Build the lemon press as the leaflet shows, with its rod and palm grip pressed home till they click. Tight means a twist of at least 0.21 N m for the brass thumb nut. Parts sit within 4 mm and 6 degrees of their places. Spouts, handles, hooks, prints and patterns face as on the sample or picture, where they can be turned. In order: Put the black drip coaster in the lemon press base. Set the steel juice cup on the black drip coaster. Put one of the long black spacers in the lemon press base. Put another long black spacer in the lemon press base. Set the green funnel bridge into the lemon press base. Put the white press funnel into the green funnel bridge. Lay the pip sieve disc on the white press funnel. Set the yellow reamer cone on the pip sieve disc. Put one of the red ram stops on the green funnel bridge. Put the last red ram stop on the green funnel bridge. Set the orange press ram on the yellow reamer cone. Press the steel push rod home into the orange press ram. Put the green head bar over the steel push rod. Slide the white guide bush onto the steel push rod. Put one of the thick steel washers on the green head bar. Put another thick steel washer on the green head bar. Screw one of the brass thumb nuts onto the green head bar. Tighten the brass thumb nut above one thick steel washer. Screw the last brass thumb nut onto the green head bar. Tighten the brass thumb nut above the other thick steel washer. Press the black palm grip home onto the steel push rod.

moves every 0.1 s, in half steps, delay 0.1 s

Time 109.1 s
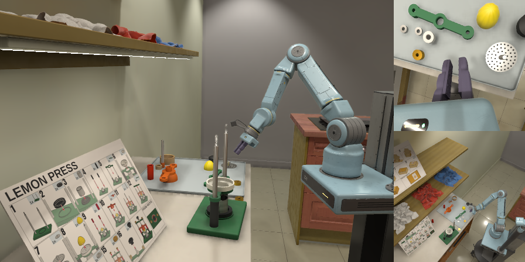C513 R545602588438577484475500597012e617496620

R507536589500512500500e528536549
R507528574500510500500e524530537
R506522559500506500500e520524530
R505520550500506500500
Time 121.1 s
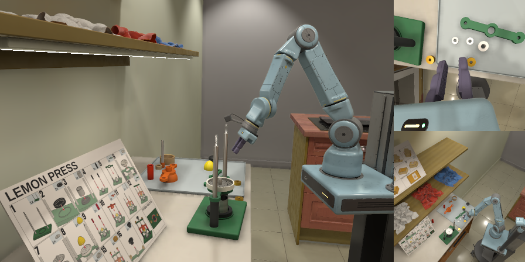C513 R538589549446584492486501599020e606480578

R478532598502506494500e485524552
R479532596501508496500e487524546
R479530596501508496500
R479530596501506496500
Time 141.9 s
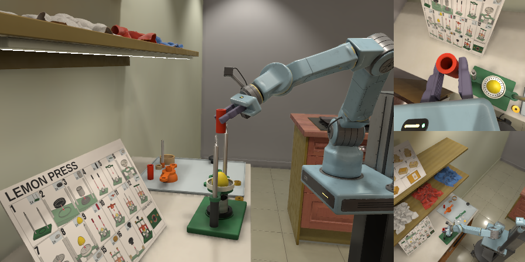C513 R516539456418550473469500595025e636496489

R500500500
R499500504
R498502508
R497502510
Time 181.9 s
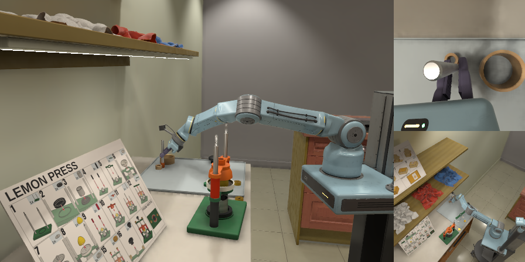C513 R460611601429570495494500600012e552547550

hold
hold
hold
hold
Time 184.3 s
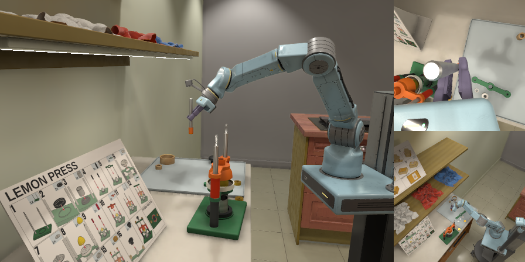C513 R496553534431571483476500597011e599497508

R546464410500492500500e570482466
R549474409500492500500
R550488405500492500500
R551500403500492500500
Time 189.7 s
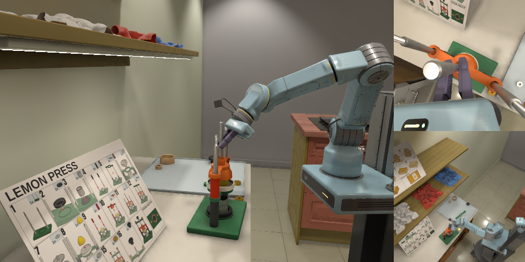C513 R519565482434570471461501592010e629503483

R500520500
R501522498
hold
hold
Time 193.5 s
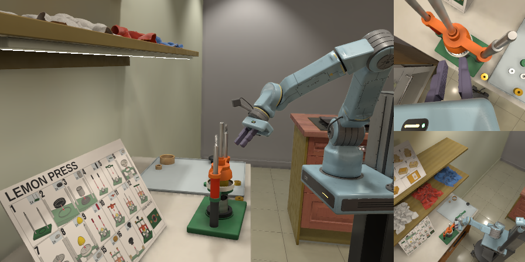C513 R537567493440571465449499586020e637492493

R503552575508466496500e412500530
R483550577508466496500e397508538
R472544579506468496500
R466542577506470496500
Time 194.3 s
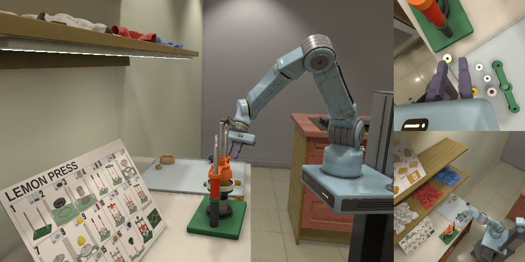C513 R531588527466579448413496550020e597496513

R455546584505468497500e409552565
R455546586505468497500
R457546585508468496500
R457546585508470496500
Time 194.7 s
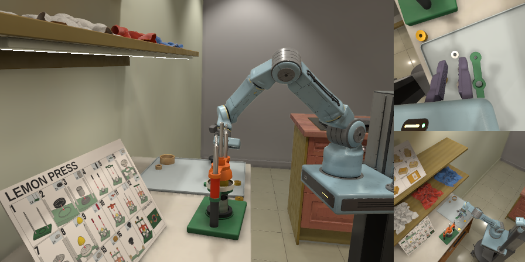C513 R521599545482582446404496527020e577507528

R455546584507470498500
R455546584507468498500
R462540576505472497500
R468534565505476497500e465558554
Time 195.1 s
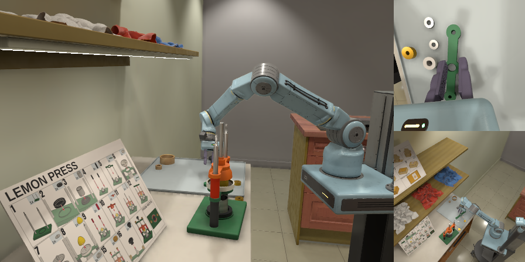C513 R512609564497585447400498502020e563520545

R476526549504482499500
R481520534503488499500
R489512522503494499500
R496504507502498501500
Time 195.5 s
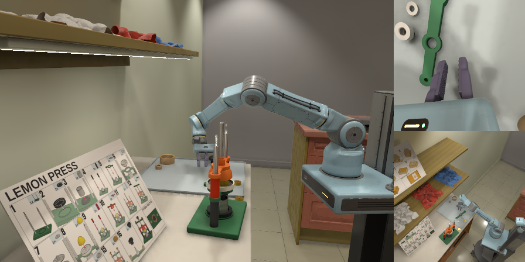C513 R506615576506586450401500487020e557531555

R500500500
hold
hold
hold
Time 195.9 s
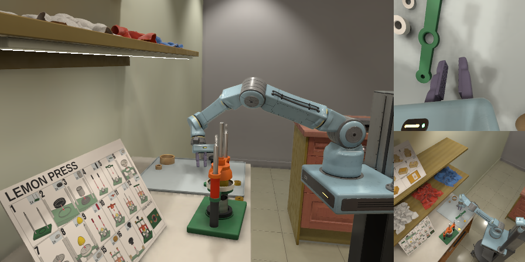C513 R506615577506587451401500487020e557531556

hold
R501502498
hold
R498502499
hold
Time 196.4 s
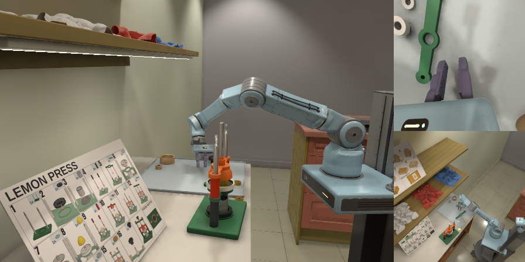C513 R506616577506587451401500487020e557531556

R500500500
R503500497500500500532
R510504489
R517506480
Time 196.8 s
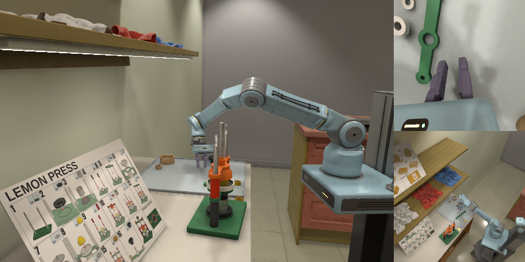C513 R506616576506587451401500487022e557531555

R524508472
R527510469
R527510469
R525512470
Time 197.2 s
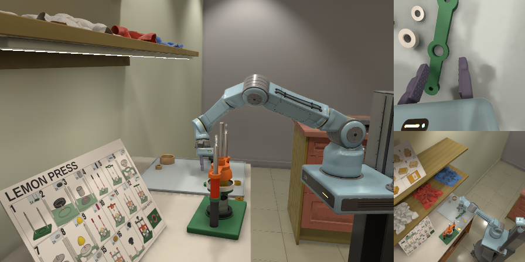C513 R511618570506587451401500487052e558529550

R521518475499500497500
R516522482
R511522493500500500500
R507518498
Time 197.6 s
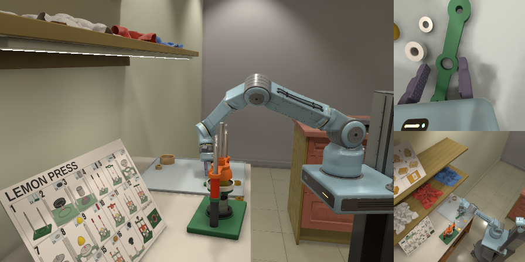C513 R515622565507586450401500487052e559528546

hold
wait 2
R499500502
hold
hold
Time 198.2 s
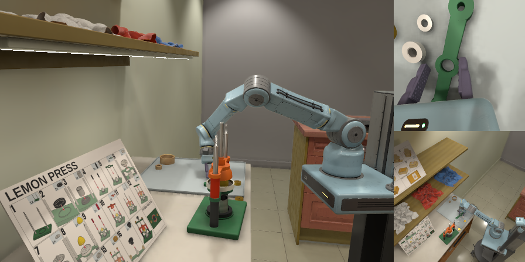C513 R516624566507587450401500487052e559529546

R499500502
hold
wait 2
R500500500500500500481
hold
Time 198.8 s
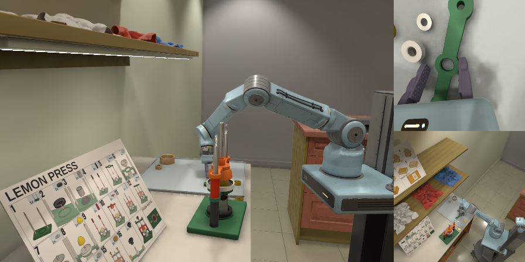C513 R516624566507587450401500487052e559529546

hold
hold
hold
hold
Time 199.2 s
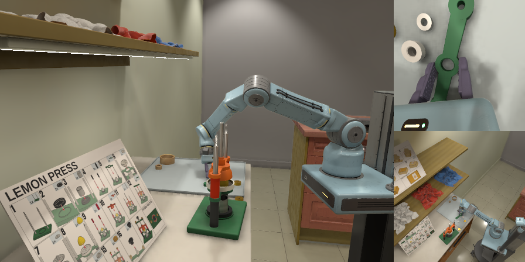C513 R516624566507587450401500487038e559529546

R500500500500500500492
hold
R500494500
R501480498
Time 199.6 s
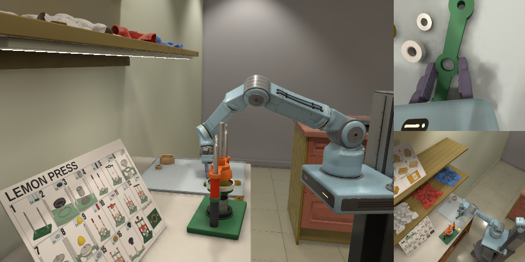C513 R516624566507586450401500487038e559529546

R502462494e512476489
R501440490e520464485
R500426475
R498422455500498500500
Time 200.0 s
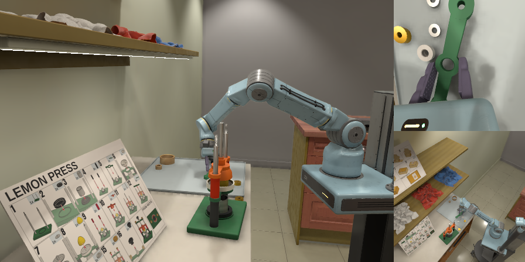C513 R516613564507587450401500487038e561524544

R498420436
R498420430500498500500
R497418427500498500500
R496420429e540462461
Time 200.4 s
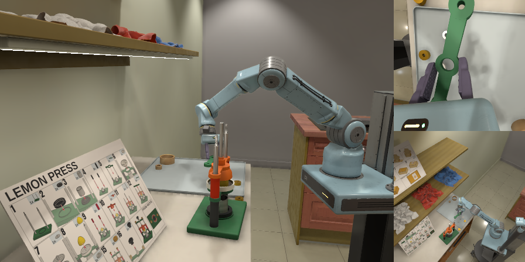C513 R515596550507587451401500486038e570512537

R498420430500498500500e539466464
R498420430e537466470
R498418430498498499500
R498422430498496499500
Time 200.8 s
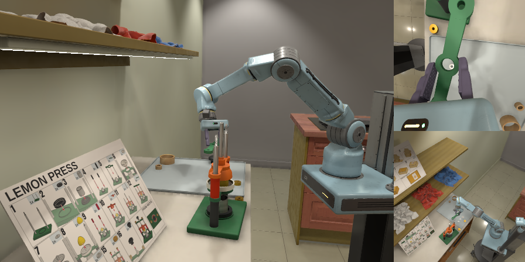C513 R515580536507587451401500485038e579503529

R497422432
R496418429500498500500
R496418429500498500500
R496420429
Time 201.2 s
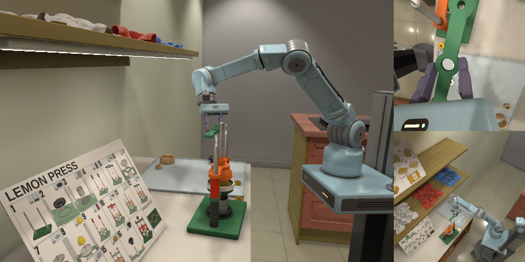C513 R514560519509587451402500483038e586498525

R498420430500498500500
R498420430e509500484
R498422428498498499500e506504483
R502426423e501506485
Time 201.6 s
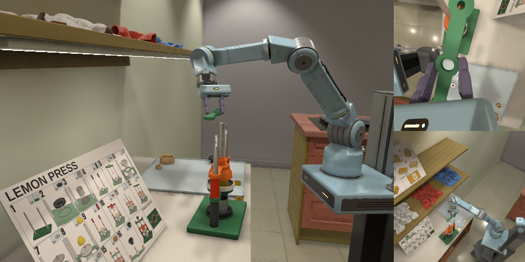C513 R513542503509587451402500482038e590496522

R509440421498498499500
R524472420500496500500
R534506423
R531538443
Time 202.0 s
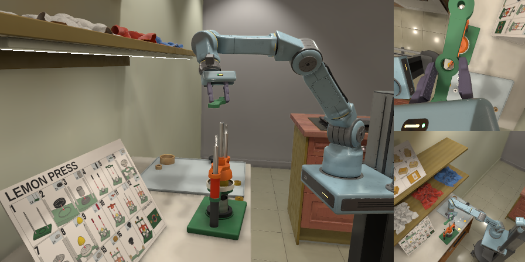C513 R517533485511587451402501479038e591497517

R518550470
R497540491
R485522499
R488510504
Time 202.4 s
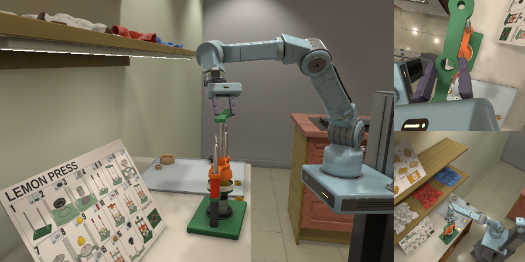C513 R519542479511587451402500479038e595497511

hold
R500498500
hold
hold
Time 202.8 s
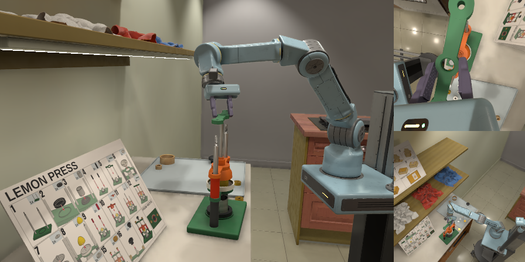C513 R518542480511587451402500479038e594499511

R500502500499500502500
R500506500502500507500
R500508500503500509500
R498510499503500511500
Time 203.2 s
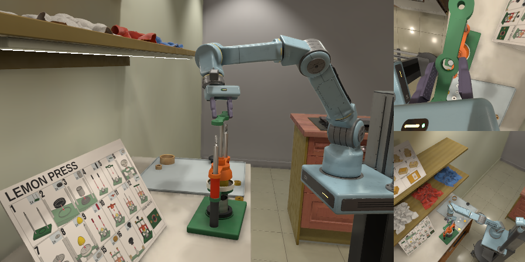C513 R518543480508587452402497479038e595498511

R498512499
R498510499501500503500
R498510499
R501512498
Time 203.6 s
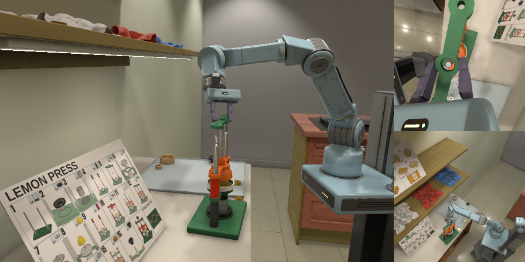C513 R517546479504588453402493479038e597498509

R501512498
R500510500
R501510503
R502510501
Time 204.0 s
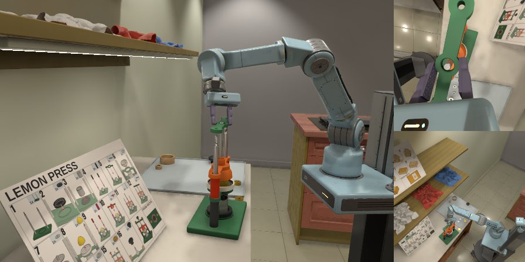C513 R517548479504588453402493479038e597498509

R502510501e501506490
R500510500e501506490
R500510500
R499510502
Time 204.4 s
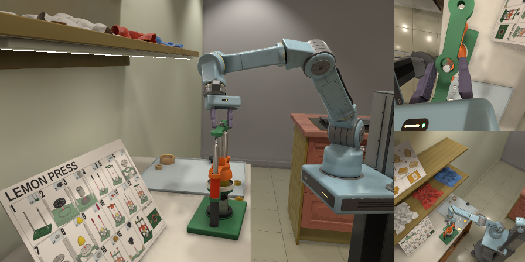C513 R518551479504588453402493479038e597499507

R500512500
R500510500
R500512500
R500512500
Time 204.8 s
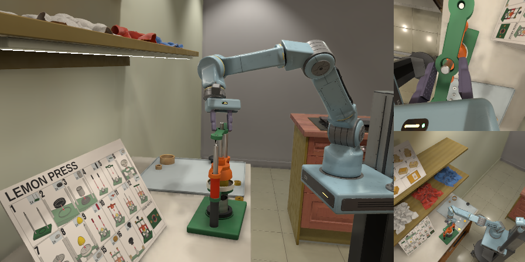C513 R518553480504588453402493479038e597499507

R501510498
R501510498
R501512498
R500512500
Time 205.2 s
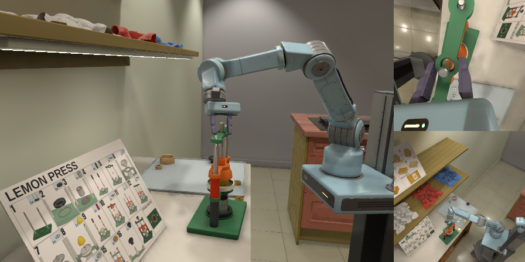C513 R518555480504588453402493479038e597500506

R500510500
R500510500
R501510498
R501510498
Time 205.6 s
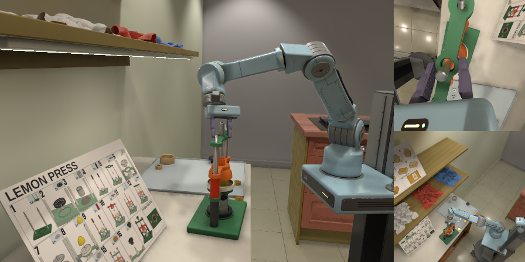C513 R518558480504588453402493479038e596501506

R500500500
R500498500
R500492500
hold
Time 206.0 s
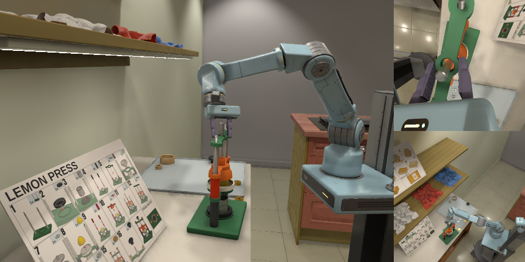C513 R518558480504588453402493479038e596501506

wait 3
R501500498
R501504498
R501506498
R501506498
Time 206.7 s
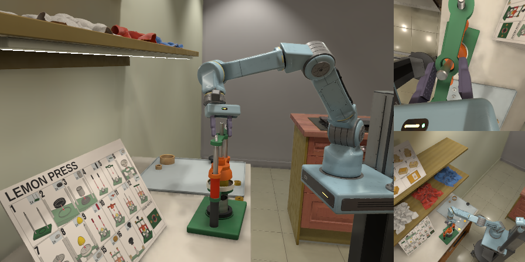C513 R518557480504588453402493479038e597500506

hold
hold
R501502498500500500510
R501502498500500500508
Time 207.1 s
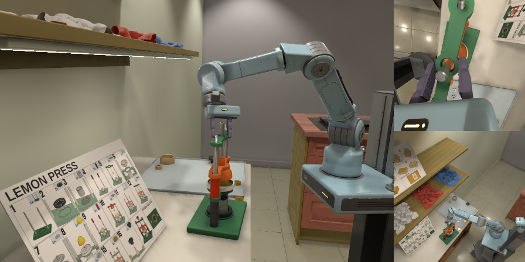C513 R518558480504588453402493479038e596501506

hold
hold
R500498500
R498488499
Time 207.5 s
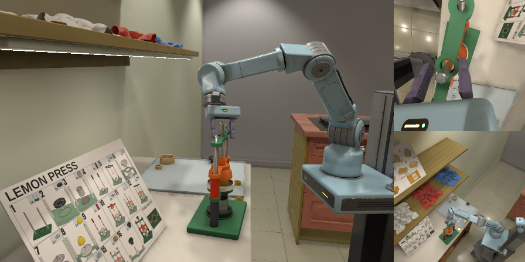C513 R518558479504588453402493479046e597501506

R496474501
R496458501
R497444501
R501436504500502500500
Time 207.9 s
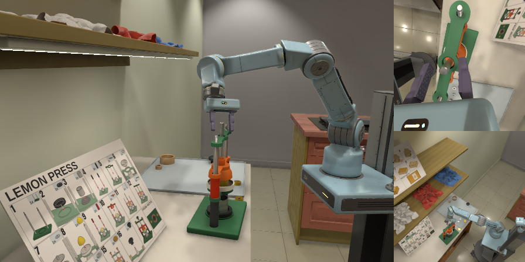C513 R517553479504588453402493479046e596500507

R503434509500504500500
R507432530498512499500
R510440552497522501500
R515482570496528501500e539464515
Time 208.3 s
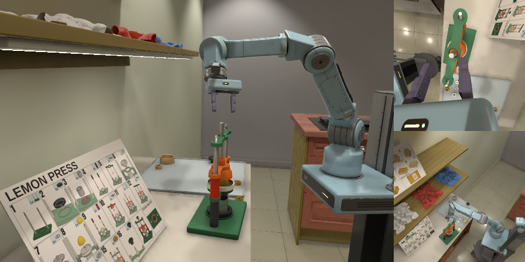C513 R518537484500588452401493486046e598495512

R517532577496532499500
R513562576496534499500
R513568576496532499500
R514570572498530499500
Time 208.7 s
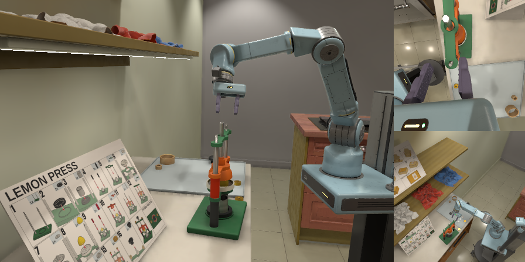C513 R521544501489586451401493511046e607488514

R515574570498528499500
R515574570496528499500e496506494
R513574570496530499500
R512576571498530499500
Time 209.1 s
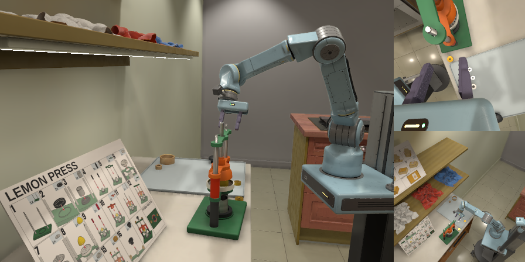C513 R525560517478585452406494533046e608488514

R514572572497528501500
R514572572497530501500
R513574570496530499500
R512574571496528499500e453530501
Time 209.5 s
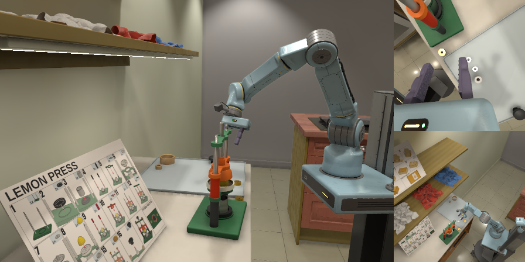C513 R528577532467584456416495554046e603490514

R514572572496528499500
R515574570498530499500
R514574572498530499500
R514572572496528499500
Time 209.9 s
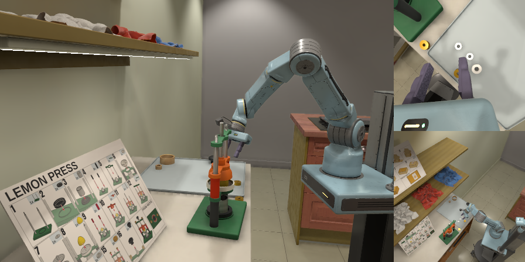C513 R531593548458583462430497571046e591498516

R515570568496528499500
R512560559498524499500
R510548547497520501500e455544517
R508538539497516501500
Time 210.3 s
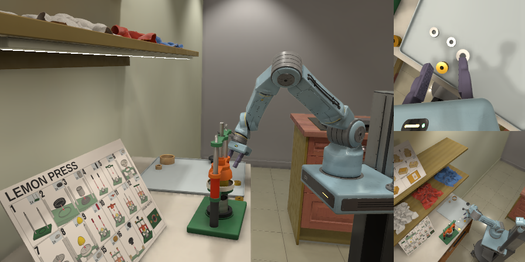C513 R534607562452582469445499583046e578508521

R506532532498512499500
R503518516
R501506504500502500500
hold
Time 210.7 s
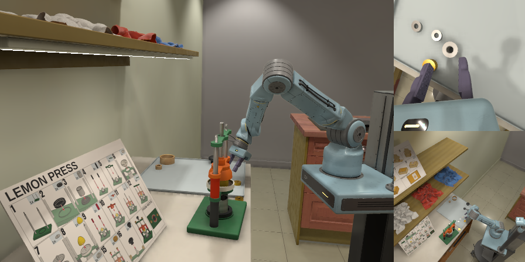C513 R535613568450582471451500587046e572514524

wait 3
R501500498
hold
R501500498
hold
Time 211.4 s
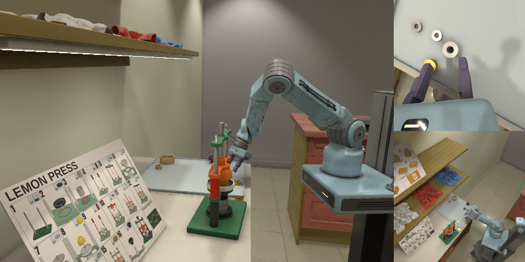C513 R535613567450582472451500587046e572514524

hold
R491508495500500500497
R480516489
R473524487
R473528487
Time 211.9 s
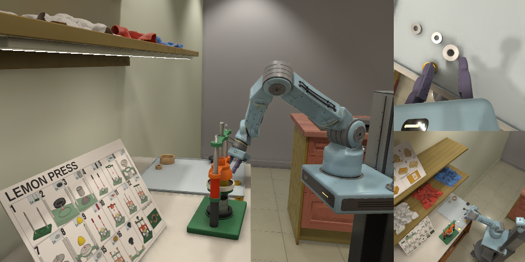C513 R533615566450582472451500587043e571516522

R485528489
R498522493
R503512499
R500504500
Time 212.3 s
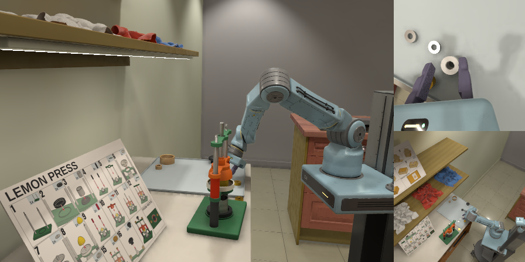C513 R529620564450582472451500587043e569522520

hold
hold
R500500500501500498468
hold
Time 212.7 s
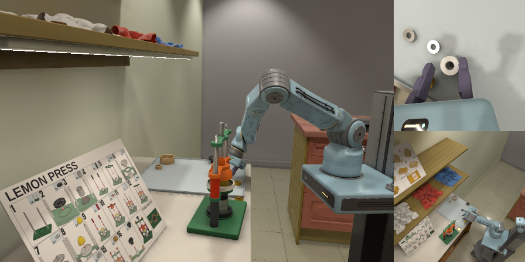C513 R530621564450582472451500587043e569523520

hold
hold
hold
hold
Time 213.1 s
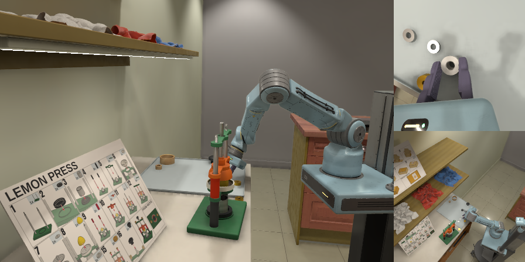C513 R530621564450582472451500587029e569523520

hold
hold
R500496500
R500484500
R501466498
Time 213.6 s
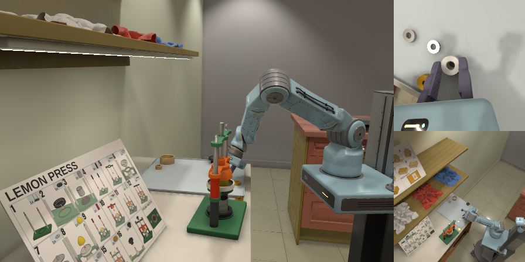C513 R529621564450582472451500587028e569522520

R503444490
R502430480500498500500e547444478
R505420460e566438467
R507418439500496500500e581434459
